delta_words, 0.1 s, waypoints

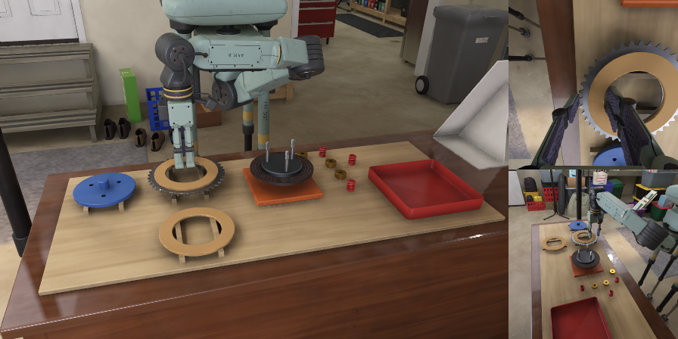R -166 466 876, 0 100 0, 24 1 -97, 44. Base. Camera 520, 0 50 87, 100 -1 0

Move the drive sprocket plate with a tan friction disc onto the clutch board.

R down 9 tipnear 1 close 14 B500501500
